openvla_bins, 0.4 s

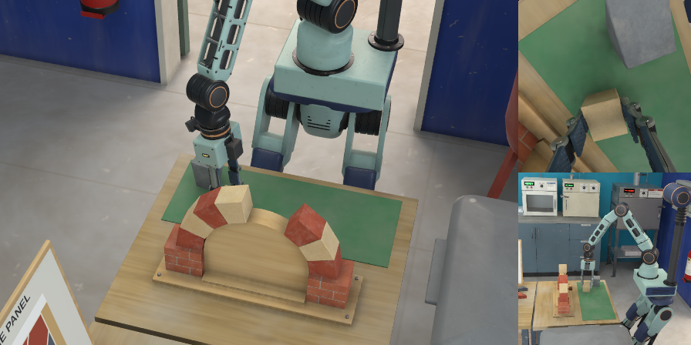R -66 57 1911, 14 79 60, 51 -58 64, 49. Base. Camera 1372, 1 -74 -68

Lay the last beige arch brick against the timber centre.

129 118 118 128 128 128 73 128 128 128
